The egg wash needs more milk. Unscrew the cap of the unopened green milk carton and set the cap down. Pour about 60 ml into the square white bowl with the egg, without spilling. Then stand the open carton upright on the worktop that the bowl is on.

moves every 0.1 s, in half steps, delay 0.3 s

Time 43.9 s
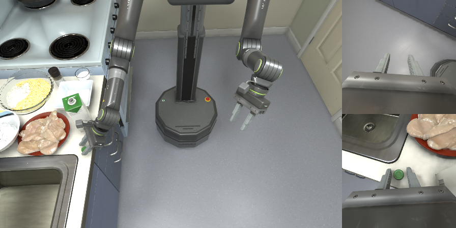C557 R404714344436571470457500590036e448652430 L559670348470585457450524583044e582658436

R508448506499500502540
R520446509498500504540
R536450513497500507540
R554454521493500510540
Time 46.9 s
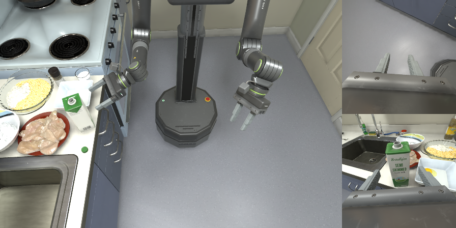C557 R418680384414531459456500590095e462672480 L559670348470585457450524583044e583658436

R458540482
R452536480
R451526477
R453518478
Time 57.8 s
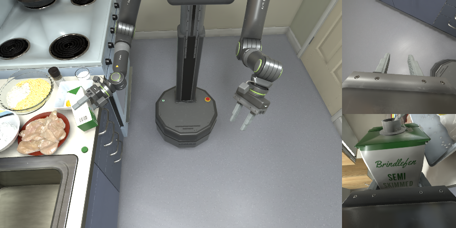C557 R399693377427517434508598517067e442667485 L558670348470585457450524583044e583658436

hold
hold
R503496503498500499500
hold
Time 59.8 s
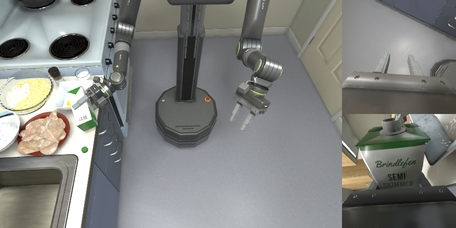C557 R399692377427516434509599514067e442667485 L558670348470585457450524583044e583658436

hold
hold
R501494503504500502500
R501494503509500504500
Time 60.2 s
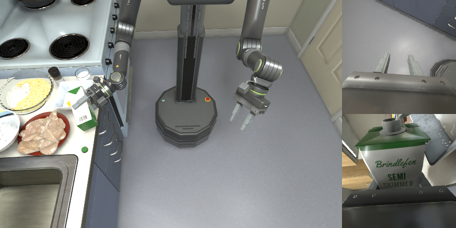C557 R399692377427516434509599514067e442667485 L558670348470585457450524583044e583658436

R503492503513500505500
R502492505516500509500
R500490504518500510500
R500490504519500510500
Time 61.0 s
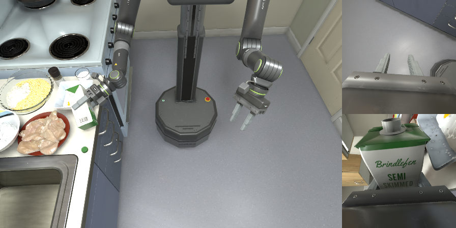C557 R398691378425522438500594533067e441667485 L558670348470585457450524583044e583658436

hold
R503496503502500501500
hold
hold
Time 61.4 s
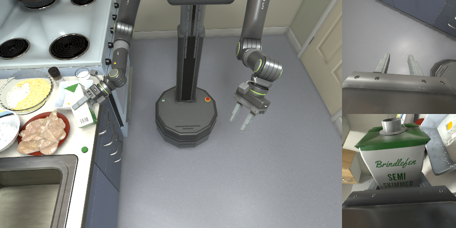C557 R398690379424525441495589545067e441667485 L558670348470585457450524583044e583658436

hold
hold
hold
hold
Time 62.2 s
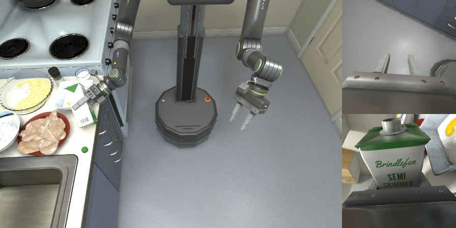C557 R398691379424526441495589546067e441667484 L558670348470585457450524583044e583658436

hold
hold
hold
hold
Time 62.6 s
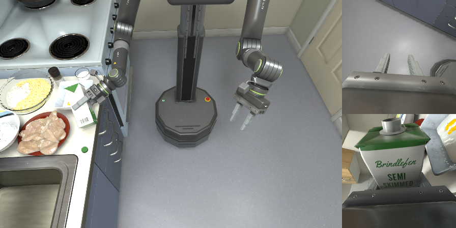C557 R398691379424526441495589546067e441667484 L558670348470585457450524583044e583658436

hold
hold
hold
hold
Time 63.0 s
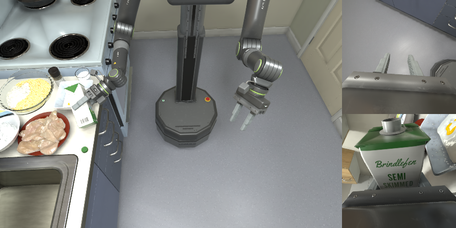C557 R398691379424526441495589546067e441667484 L558670348470585457450524583044e583658436

hold
hold
hold
hold
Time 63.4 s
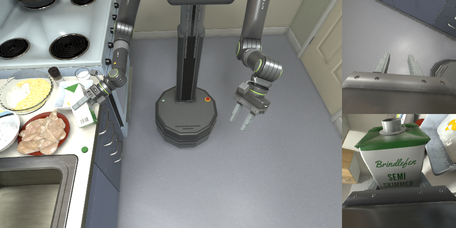C557 R398691379424526441495589546067e441667484 L558670348470585457450524583044e583658436

hold
hold
hold
hold
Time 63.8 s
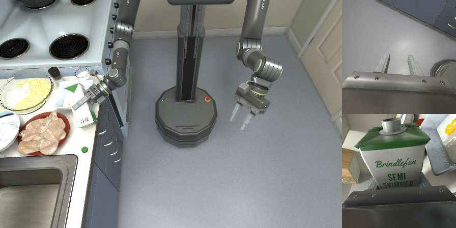C557 R398691379424526441495589546067e441667484 L558670348470585457450524583044e583658436

hold
hold
hold
hold
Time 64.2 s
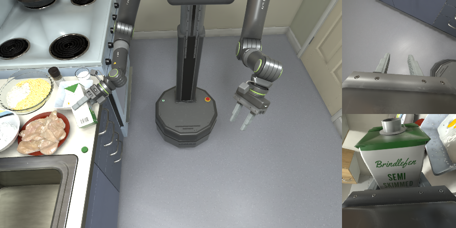C557 R398691379424526441495589546067e441667484 L558670348470585457450524583044e583658436

hold
hold
hold
hold
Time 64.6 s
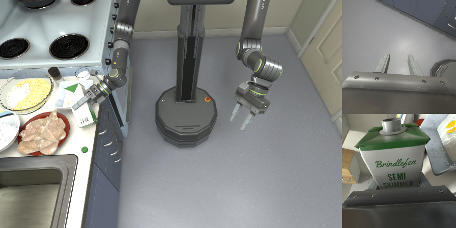C557 R398691379424526441495589546067e441667484 L558670348470585457450524583044e583658436

hold
hold
hold
hold
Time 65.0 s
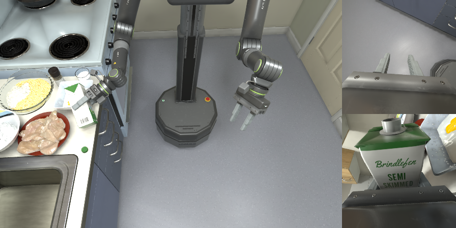C557 R398691379424526441495589546067e441667484 L558670348470585457450524583044e583658436

hold
hold
hold
hold
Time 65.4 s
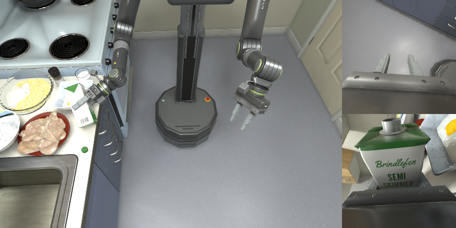C557 R398691379424526441495589546067e441667484 L558670348470585457450524583044e583658436

hold
hold
hold
hold
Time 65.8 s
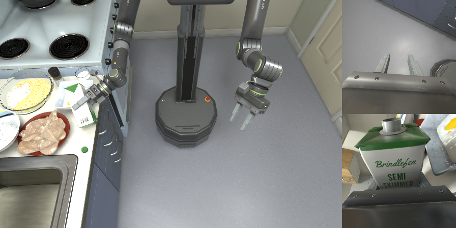C557 R398691379424526441495589546067e441667484 L558670348470585457450524583044e583658436

R502494501504500502500
R500492500508500506500
R499492497514500508500
R500492496519500510500
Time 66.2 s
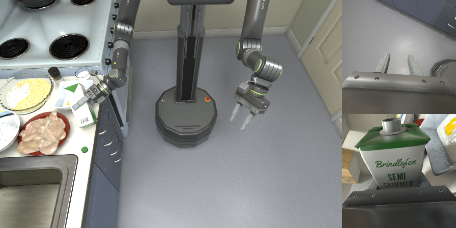C557 R398691379424526441495589546067e441667484 L558670348470585457450524583044e583658436

R501490494525500513500
R501490494529500514500
R500492496529498514500
R498492495530496515500
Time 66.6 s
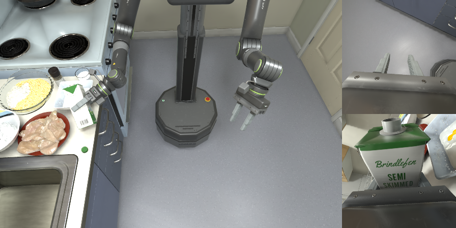C557 R397690378422528445489581557067e441667482 L558670348470585457450524583044e583658436

R499494497530496515500
R499496497530496517500
R501496498530494517500
R501496498528492516500
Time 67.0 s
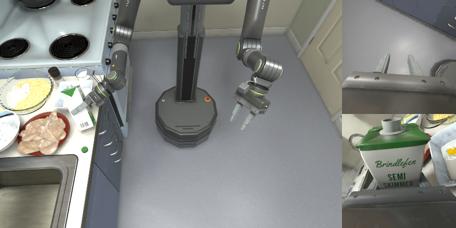C557 R397689376419532451479563575067e441667477 L559670348470585457450525583044e583658436

R501498498528492516500
R501498498529494519500
R501498498529494519500
R503500499530492517500
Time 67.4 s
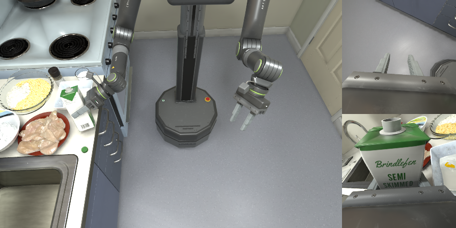C557 R396689375417533454469541586067e441667474 L558670348470585457450524583044e583658436

R502502501527492514500
R500504500523494512500
R500508500517496512500
R502512501512496507500
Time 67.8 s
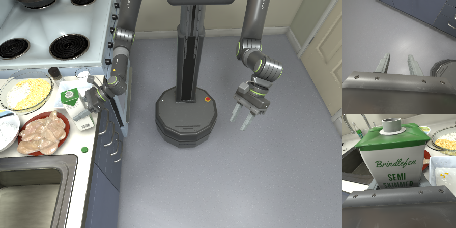C557 R396690374415532457460515590067e443667471 L558670348470585457450524583044e583658436

R504512502507498505500
R504512502504500502500
R503508503502500501500
R501506503500500500528
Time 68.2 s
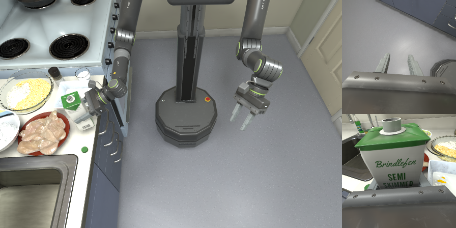C557 R395693374415531458456501590067e444667470 L558670348470585457450524583044e583658436

hold
hold
hold
hold
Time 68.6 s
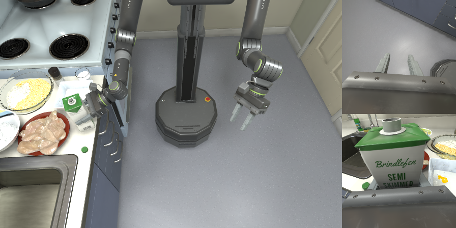C557 R395696373414531459457500590067e445667469 L559670348470585457450524583044e583658436

R503498503
hold
hold
hold
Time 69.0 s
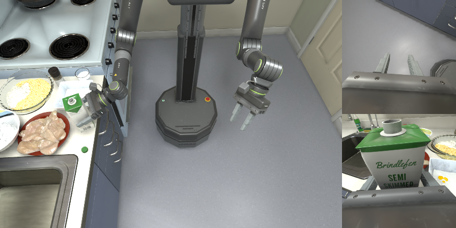C557 R395696373414531459457500590095e445667469 L559670348470585457450524583044e583658436

hold
hold
hold
hold
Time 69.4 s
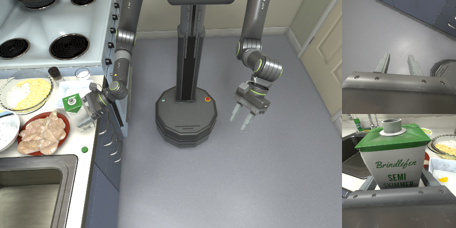C557 R395696373414531459457500590095e445667469 L559670348470585457450524583044e583658436

R512492507
R523488512
R535486519
R546482524
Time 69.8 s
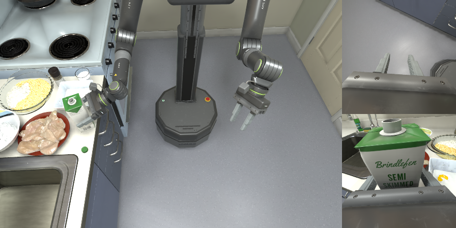C557 R396696374414531459457500590095e445667469 L559670348470585457450524583044e583658436

R552476526
R555472528
R557464529
R555458528
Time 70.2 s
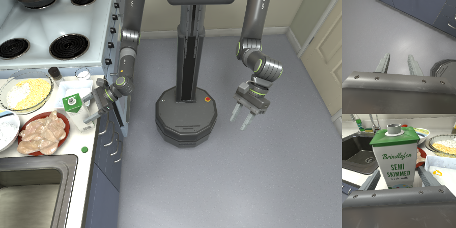C557 R404693378415532459457500590095e449669473 L559670348470585457450524583044e583658436

R552456526499500502500
R548458525
R537464520
R525474513
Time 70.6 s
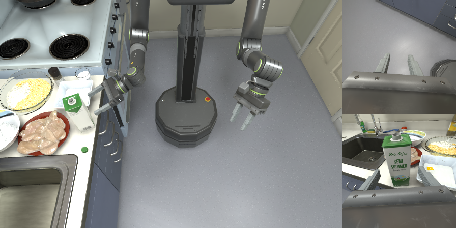C557 R416685383415532459456500590095e459671479 L559670348470585457450524583044e583658436

R512488507
R503496503
R501498503
hold
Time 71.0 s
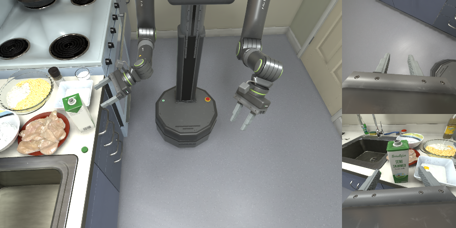C557 R423678387414531459456500590095e468672482 L559670348470585457450524583044e583658436

hold
hold
hold
R499500502
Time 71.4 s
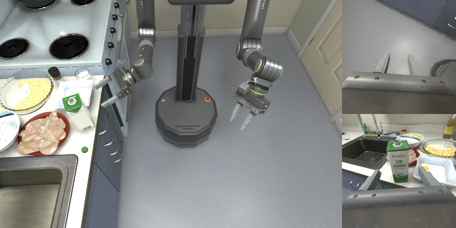C557 R423678387414531459456500590095e469672482 L559670348470585457450524583044e583658436

hold
hold
hold
hold
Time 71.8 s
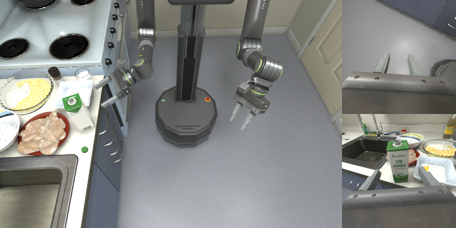C557 R423678387414531459456500590095e469672482 L559670348470585457450524583044e583658436

hold
hold
hold
hold
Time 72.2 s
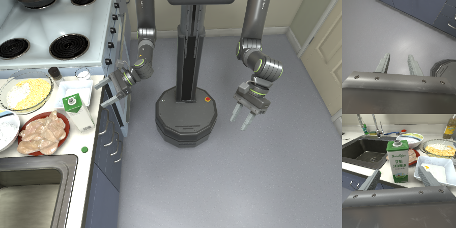C557 R423678387414531459456500590095e469672482 L559670348470585457450524583044e583658436

hold
hold
hold
hold
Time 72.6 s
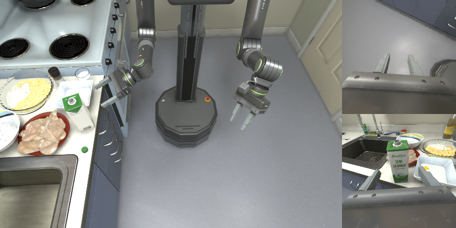C557 R423678387414531459456500590095e469672482 L559670348470585457450524583044e583658436

hold
hold
hold
hold
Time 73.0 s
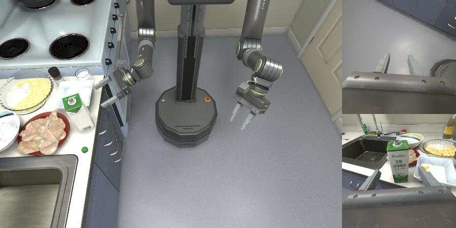C557 R423678387414531459456500590095e469672482 L559670348470585457450524583044e583658436

hold
hold
hold
hold
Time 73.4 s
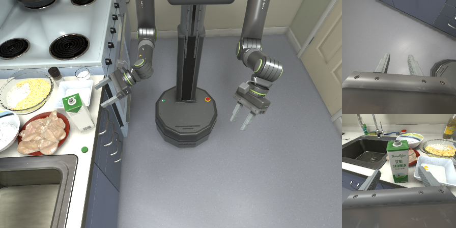C557 R423678387414531459456500590095e469672482 L559670348470585457450524583044e583658436

hold
hold
hold
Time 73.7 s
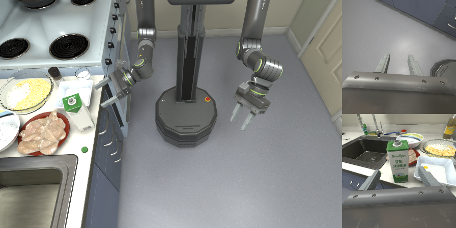C557 R423678387414531459456500590095e469672482 L559670348470585457450524583044e583658436

hold
hold
hold
hold
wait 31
done
